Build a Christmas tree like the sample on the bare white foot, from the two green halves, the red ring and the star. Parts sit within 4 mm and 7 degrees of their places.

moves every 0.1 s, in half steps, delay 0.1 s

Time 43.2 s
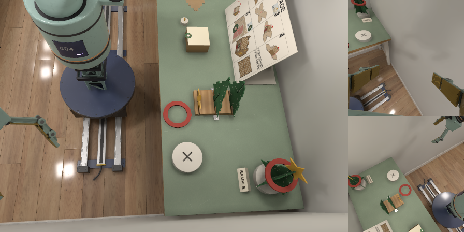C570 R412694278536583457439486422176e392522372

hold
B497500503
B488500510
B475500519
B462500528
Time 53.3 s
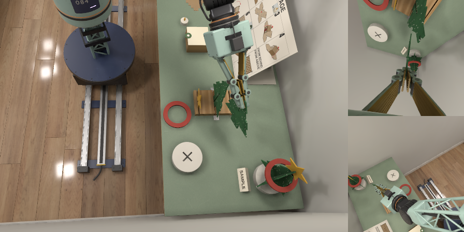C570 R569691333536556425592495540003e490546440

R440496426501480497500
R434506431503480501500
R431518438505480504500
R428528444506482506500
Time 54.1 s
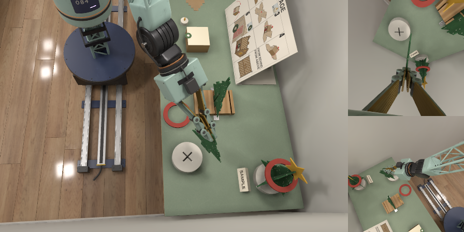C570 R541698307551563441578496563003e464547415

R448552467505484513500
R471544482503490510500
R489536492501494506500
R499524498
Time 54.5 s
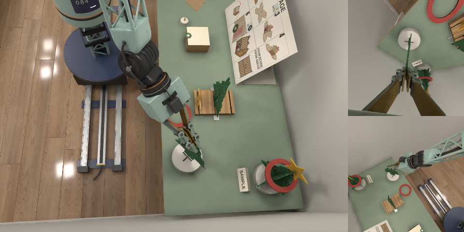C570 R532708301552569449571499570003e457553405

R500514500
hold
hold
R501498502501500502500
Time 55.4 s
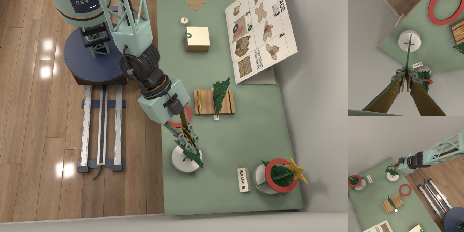C570 R532711301551569449571500571003e458554404

R503510501
R503510501
R500510500
R500510500
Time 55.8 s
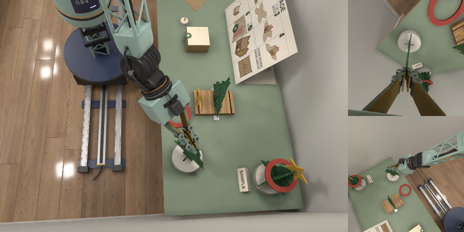C570 R532712301551569449571500571003e459555403

R500510500
R500508500
R500510500
R500510500
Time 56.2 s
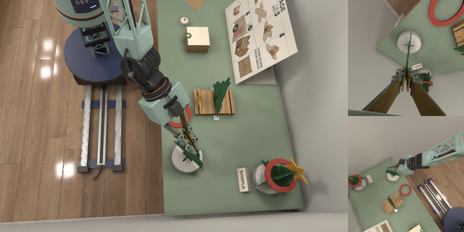C570 R532714301551569449571500571003e460557402

R500510500
R500510500
R500510500
R500508500
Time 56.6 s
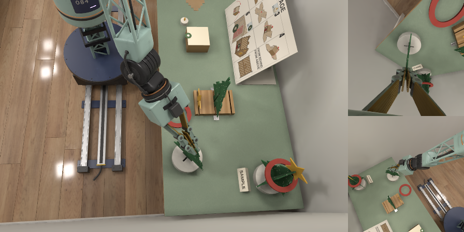C570 R532717301551569449571500571003e460558401

R498506501
R500502500500502500500
hold
R501502502
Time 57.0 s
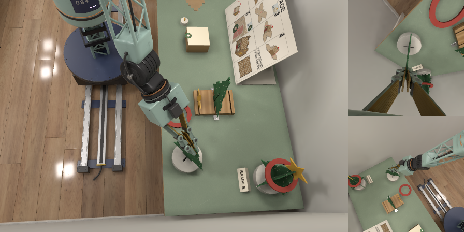C570 R532717301551569449571500571003e461559400

hold
R498502501500500500526
hold
hold
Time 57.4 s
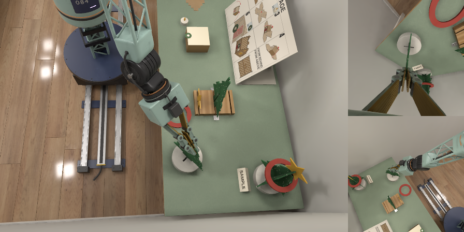C570 R532717301551569448571500570003e461559400

hold
R502500499
hold
R497496504
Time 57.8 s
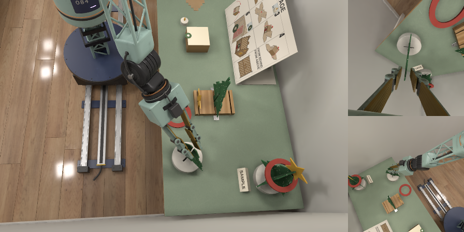C570 R532718301551569448571500570032e461559400

R491488509
R481474520500502500500
R472460532501508502500
R467446548501514502500
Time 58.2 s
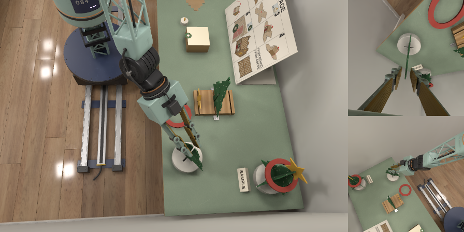C570 R530715303550569448572500570032e459556402

R468436566501518502500
R474436576501522502500
R486442581501522502500
R498452583502520503500
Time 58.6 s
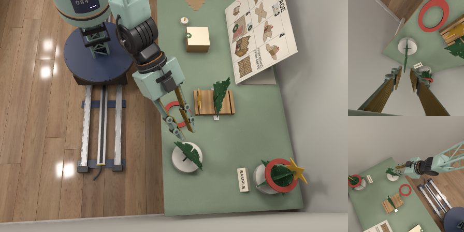C570 R524703316544569442579500561032e457543417

R509460582502518503500
R517464584501518502500
R527472581501518502500
R533478580502518503500
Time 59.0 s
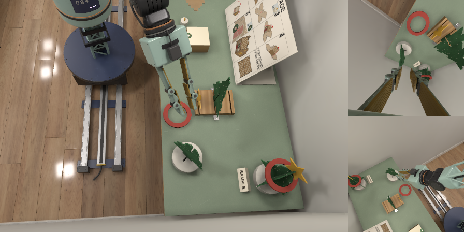C570 R525693333535569437587501549032e460533434

R538482577502518503500
R546488579501518502500
R553492578501518502500
R565498576499518503500
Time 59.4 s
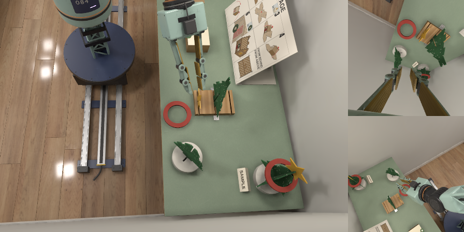C570 R533689350526569433593501538032e467529448

R574504576501520502500
R582514573501520502500
R583520568501522502500
R583528555500522500500
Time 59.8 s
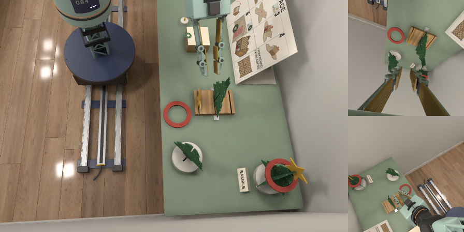C570 R548690365516570430597502524032e481531459

R574534539500522500500
R550536516500516500500
R530534497500512500500
R511522487
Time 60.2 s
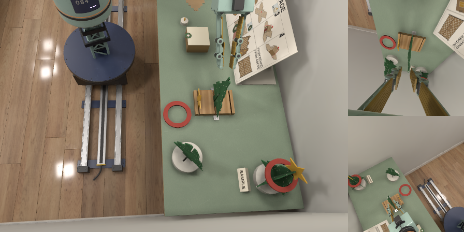C570 R563696374504570428600504509032e498541464

R505514488499502498500
R498506492
hold
R500500500502500499500
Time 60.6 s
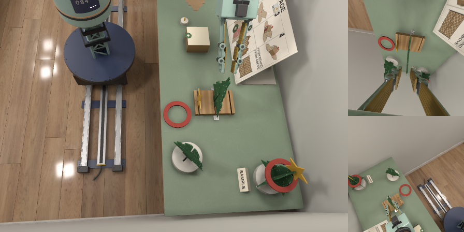C570 R564700372501569428600504505032e502545462

R500498500
R502500499500500500500
hold
hold
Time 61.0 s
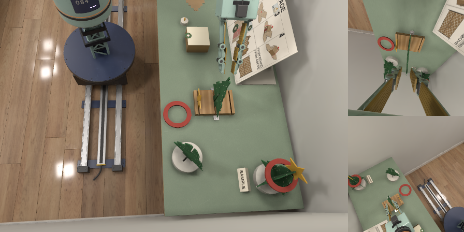C570 R564700372501570428600503505032e502545462

R499512487
R502524474
R502532467
R502526474
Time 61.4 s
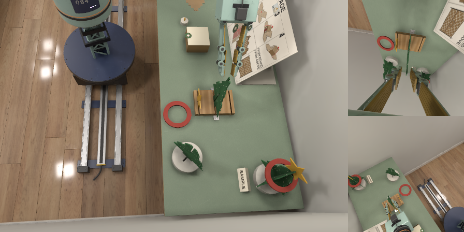C570 R565702369501570428600504505032e503547460

R499520482
R500512488
R499506494
R501502497
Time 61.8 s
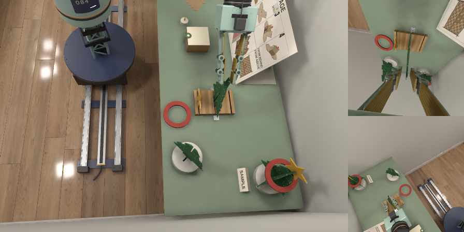C570 R565707365501570428600503505032e505550456

hold
R500500500500500500468
R500500500
hold
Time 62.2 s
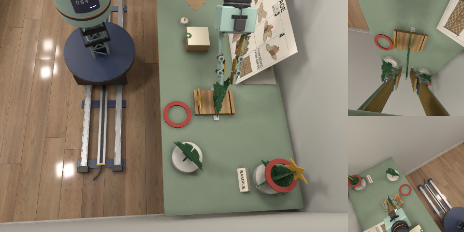C570 R565707364501570428600503505032e505550456

hold
hold
hold
hold
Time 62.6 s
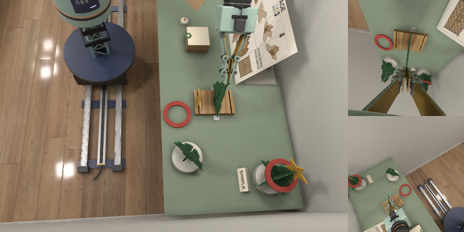C570 R565707364501570428600503505003e505550456

hold
R500478500
R501452497500502500500
R495426487502510499500
R488416470500520500500
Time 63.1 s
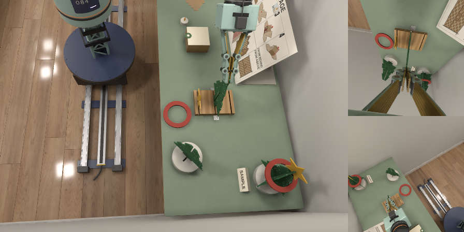C570 R565703364501569428600503505003e503548457

R478412457500526500500
R475408447497528499500
R471408440497528499500
R469412435496528500500
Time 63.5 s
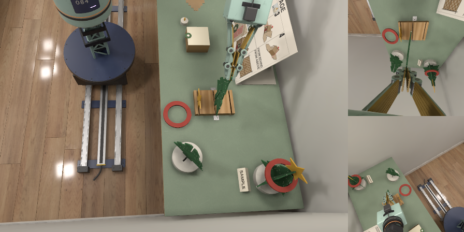C570 R561684356490570430599503488003e496542457

R468414433496530500500
R466420430496530500500
R465426424496530500500
R459434418494528501500
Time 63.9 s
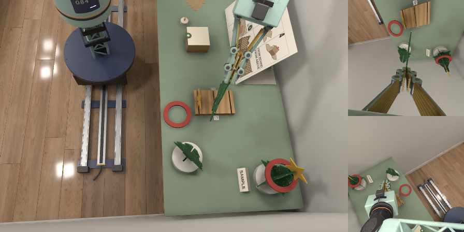C570 R554666342476571434595502468003e492541452

R458444411494528501500
R455458406495530503500
R454476400495530503500
R453492398494528501500
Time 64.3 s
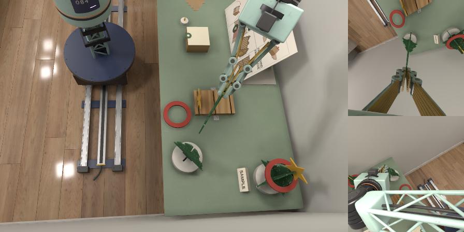C570 R545654325463571441586502448003e491546441

R456508408494526501500
R463520425494524501500
R478530453493518504500
R488534479495510503500
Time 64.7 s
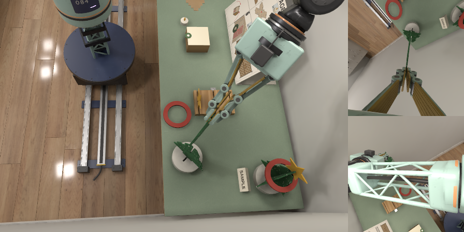C570 R536654306452571449573501432003e494559426

R497528495
R499520498
R500510500
hold
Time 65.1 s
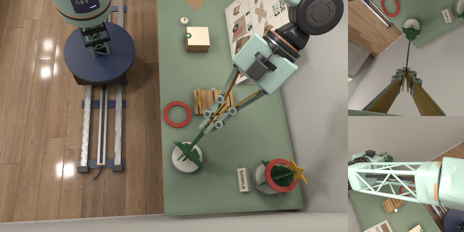C570 R535660303448569450570501429003e497564422

R500500500
hold
hold
R501504502
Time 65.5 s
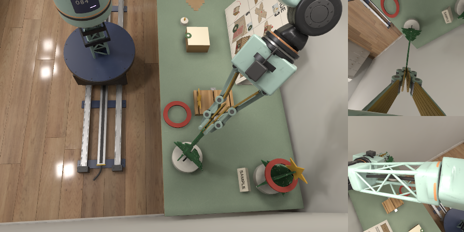C570 R535660303449570450570501429003e497564422

R503508501
R503518501
R501528502
R498548501499500498500
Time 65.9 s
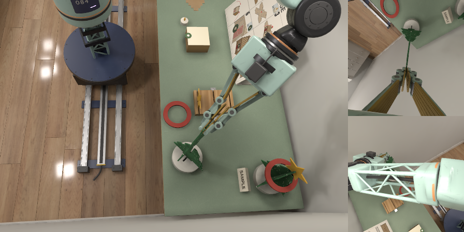C570 R535662304449570450570501429003e497564422

R500564500
R502574499
R502570499
R502562499
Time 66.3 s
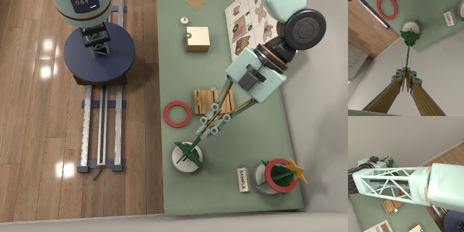C570 R535674304449569450570500429003e499568420

R503556498
R503556498
R502558499
R500562500
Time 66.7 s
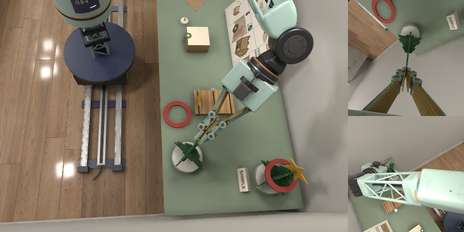C570 R536687303449570450570500429003e502574417

R500560500
R500550500
R498538501
R500530500
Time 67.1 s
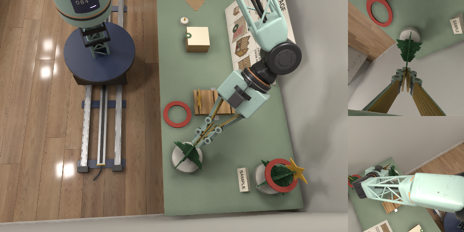C570 R536699303449569450570500429003e505579415

R500528500
R500524500
R500518500
R501510502
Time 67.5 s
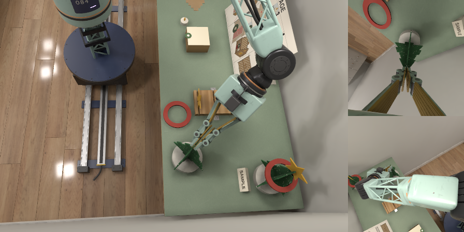C570 R536705303449570450570500429003e506582413

R500508500
hold
hold
R500504500500500500526
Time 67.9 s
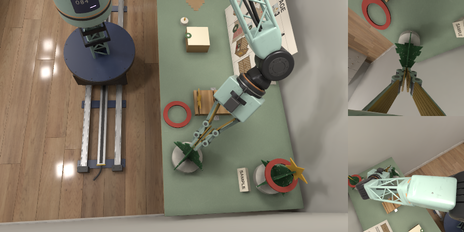C570 R536707303449570449570500429003e507583413

hold
R500502500
hold
hold
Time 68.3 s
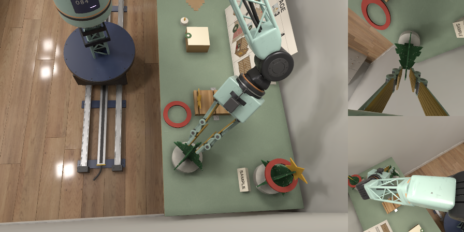C570 R536707303449570449570500429032e507583413

hold
R502496503
R508488510
R514480517500496500500
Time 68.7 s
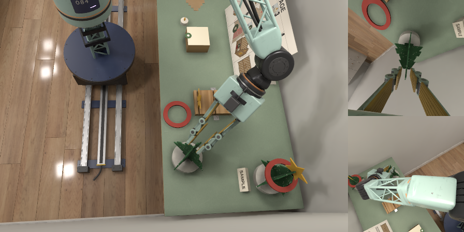C570 R536707304449570449570500429032e507583413

R518474524500486500500
R517470534500474500500
R515464547500466500500
R511464558502464499500
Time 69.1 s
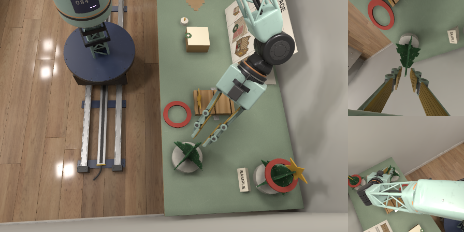C570 R540701309456569443579500439032e506575419

R510466563503464501500
R503476560503464501500
R497492552503464501500
R491508546503464498514
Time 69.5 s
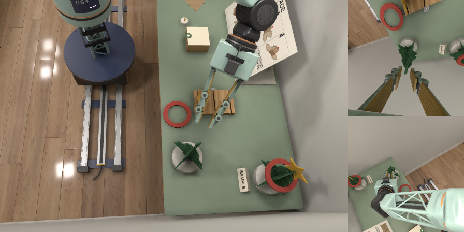C570 R541695322473569432593500463032e498558432

R487522542503464498500
R484532537504464500531
R483538532503464501500
R483538528503466501530
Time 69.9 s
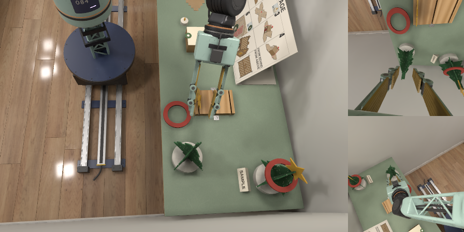C570 R539700331492569428599500490058e491548437

R481540524504468500500
R482542521504470500526
R482540521503470501500
R483540519503472501500
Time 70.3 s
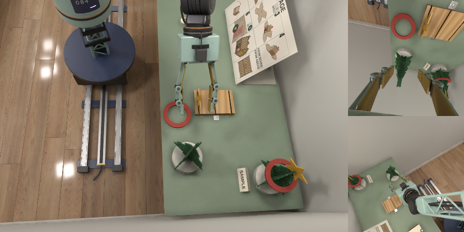C570 R535709336509569428599501513096e486546435

R482542517502472499518
R482544517502470499500
R483544519502470499500
R483546519502470499517
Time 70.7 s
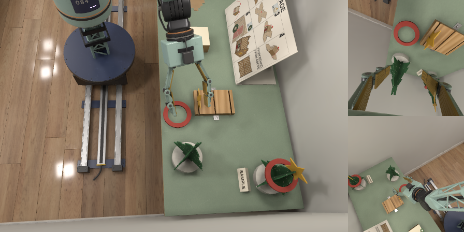C570 R531717340524569432594501534116e483548429

R481550520502466499500
R478556519503464501517
R476560518502462499500
R477562520502460499500
